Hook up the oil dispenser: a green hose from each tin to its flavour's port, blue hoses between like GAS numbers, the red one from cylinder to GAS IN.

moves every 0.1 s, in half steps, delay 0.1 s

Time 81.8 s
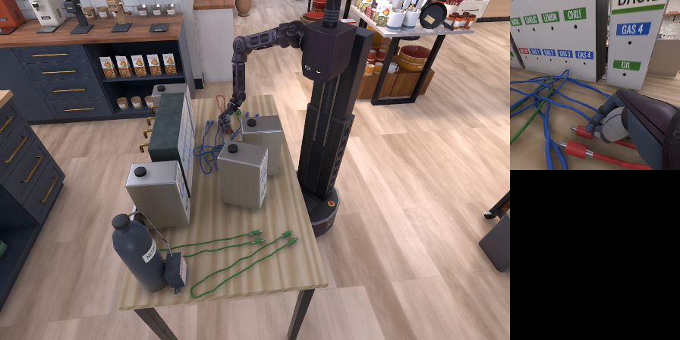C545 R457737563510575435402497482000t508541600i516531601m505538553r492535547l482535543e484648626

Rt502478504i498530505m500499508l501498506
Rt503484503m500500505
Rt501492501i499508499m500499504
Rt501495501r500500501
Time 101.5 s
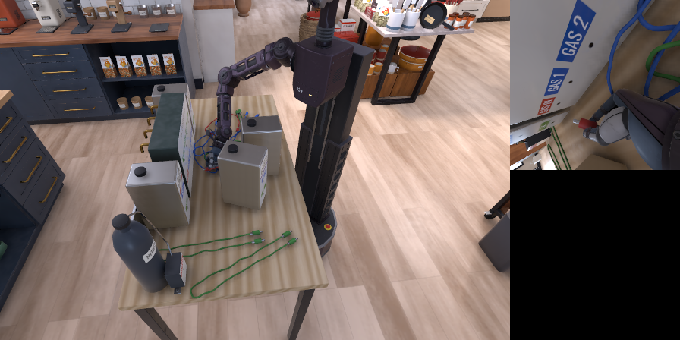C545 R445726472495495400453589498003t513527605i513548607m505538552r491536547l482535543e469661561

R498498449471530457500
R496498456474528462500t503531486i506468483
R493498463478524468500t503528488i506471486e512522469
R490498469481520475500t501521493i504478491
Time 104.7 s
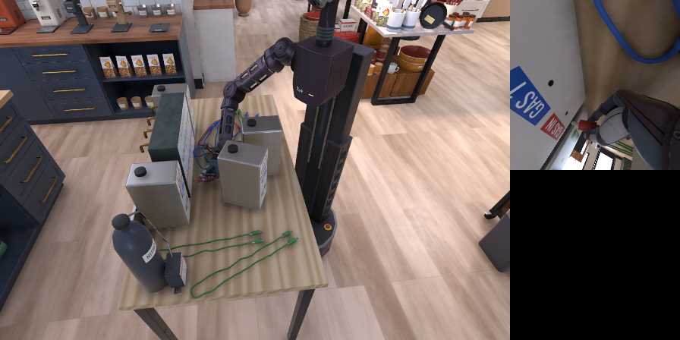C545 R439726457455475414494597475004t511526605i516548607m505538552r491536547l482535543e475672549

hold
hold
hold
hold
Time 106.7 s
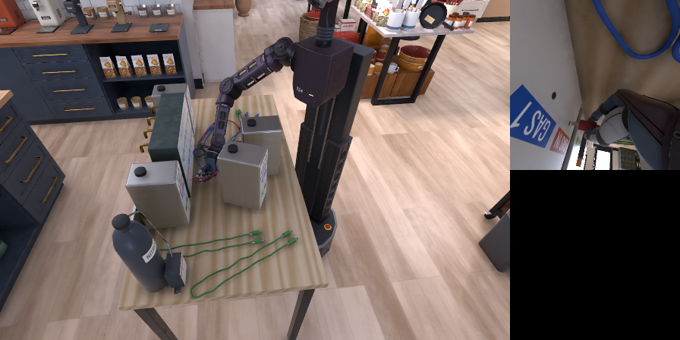C545 R436726456451490414520595478004t511526605i516548607m505538552r491536547l482536543e471667549

hold
hold
hold
hold
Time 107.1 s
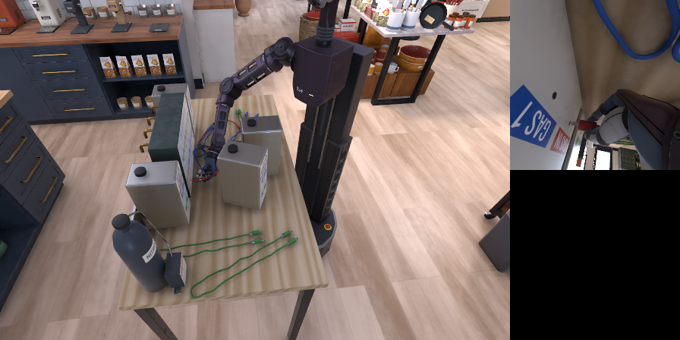C545 R436726456451490414520596478004t511526605i516548607m505538552r491536547l482536543e471667549

hold
hold
hold
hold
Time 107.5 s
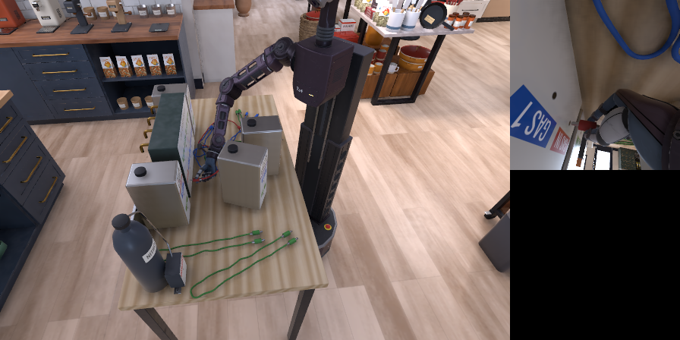C545 R436726456451490414520596478004t511526605i516548607m505538552r491536547l482536543e471667549

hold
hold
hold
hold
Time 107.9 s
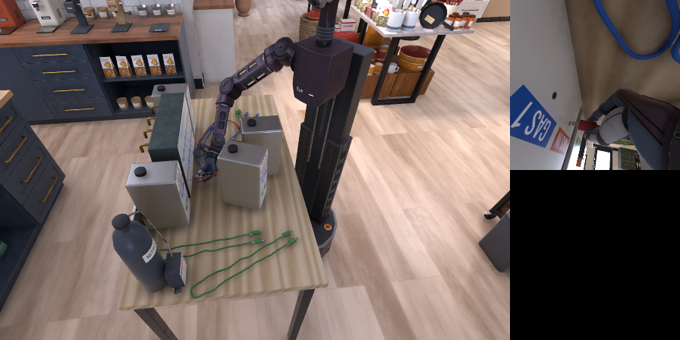C545 R436726456451490414520596478004t511526605i516548607m505538552r491536547l482536543e471667549

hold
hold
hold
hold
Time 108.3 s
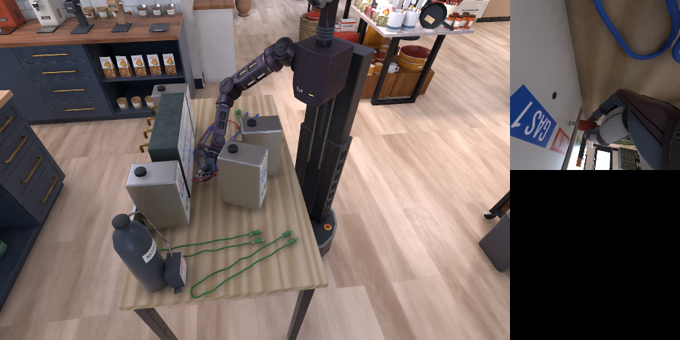C545 R436726456451490414520596478004t511526605i516548607m505538552r491536547l482536543e471667549

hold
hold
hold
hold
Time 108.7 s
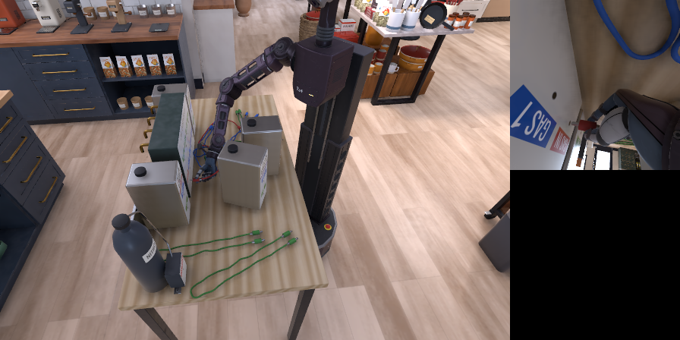C545 R436726456451490414520596478004t511526605i516548607m505538552r491536547l482536543e471667549

R500500498
R498500498
R494500499500498500500
R492498500
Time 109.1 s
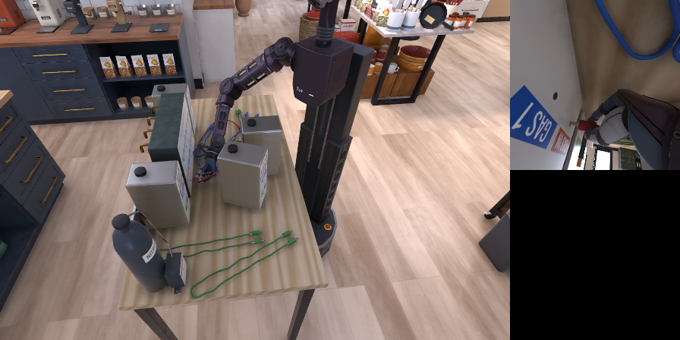C545 R435726456451490414520596478004t511526605i516548607m505538552r491536547l482536543e471668549

R492498500
R493498497
R491498498i501480492
R489498498500502500500t504524492i502477490
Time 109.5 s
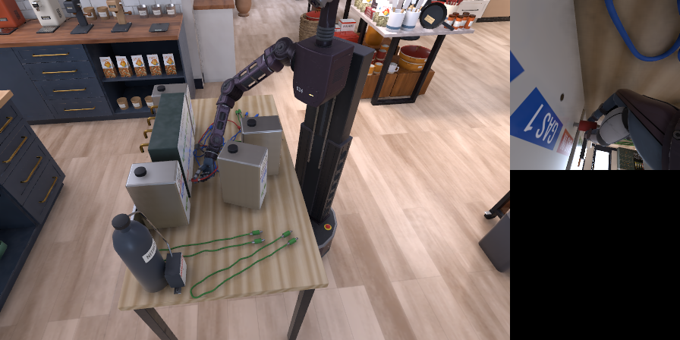C545 R434726456452490413520596478004t510526605i516548607m505538552r491536547l482536543e472669549

R489498498t505527490i503474488
Rt506529488i504471486
Rt507532486i506469483
Rt508534484i507466481
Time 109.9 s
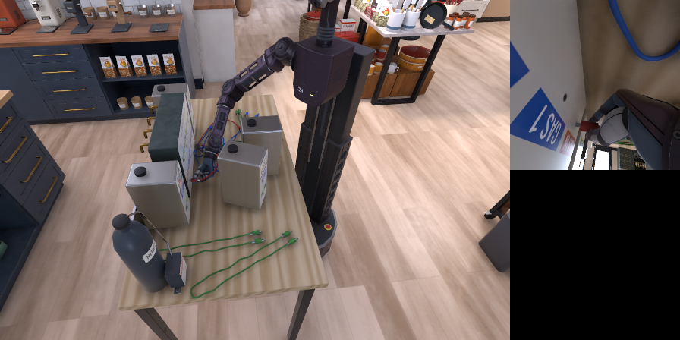C545 R433726456451490413520595478004t508527605i513548607m505538552r491536547l482535543e472670548

Rt508536483i507465480
hold
hold
hold
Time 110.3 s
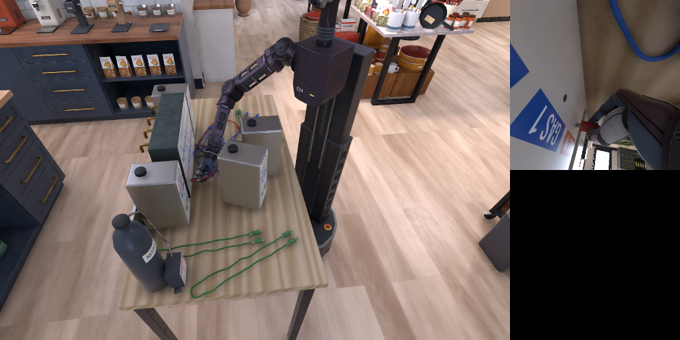C545 R433726456451490413520595478003t508527605i514547607m505538552r491536547l482535543e472670548

hold
R498496498
R500494500
R498494500
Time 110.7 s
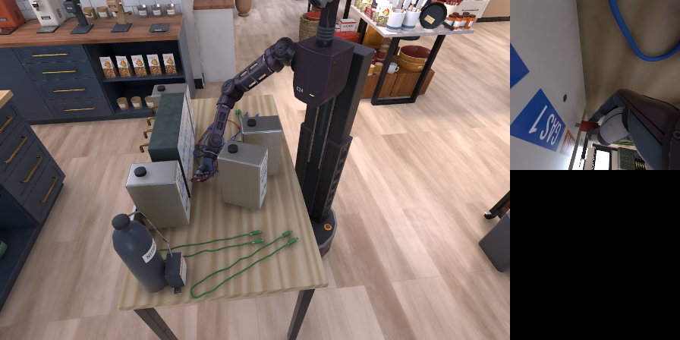C545 R433726456451490413520595478003t508527605i514548607m505538552r491536547l482535543e472670548

R494496499
R489496498
R487496498
hold
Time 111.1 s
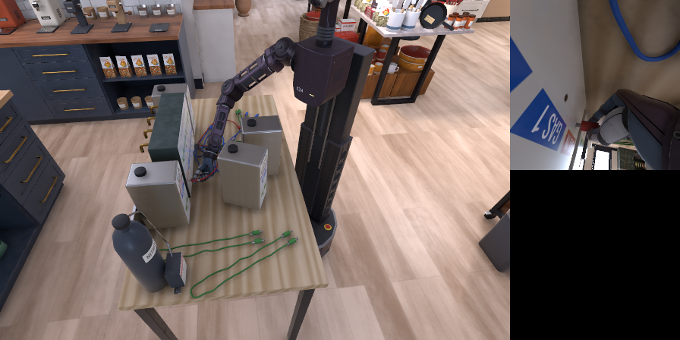C545 R433726456451490413520595478003t508527605i513548607m505538552r491536547l482535543e472669549

hold
hold
R500496498i507465480
R504496499t508526489i505474487m500500502r500500501l500500501
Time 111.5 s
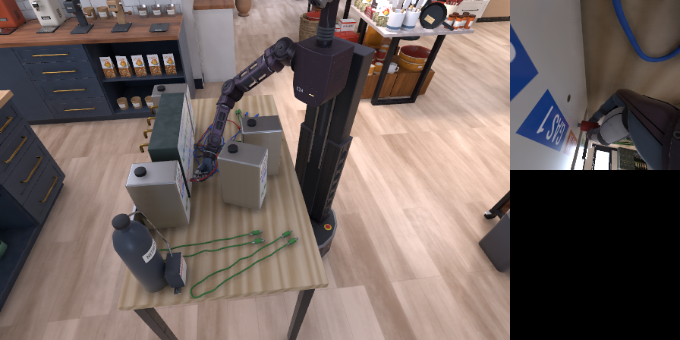C545 R432726456451490413520595478003t508527605i513548607m505538552r491536547l482535543e472670549

Rt505508497i501494496m500500505r500498505l501498503
R502496500t504495499i499508498m500498507r500499505l501498504
Rt503494499i499511498m500499508r500498507l501498506
Rt504493499i500511499l500499505
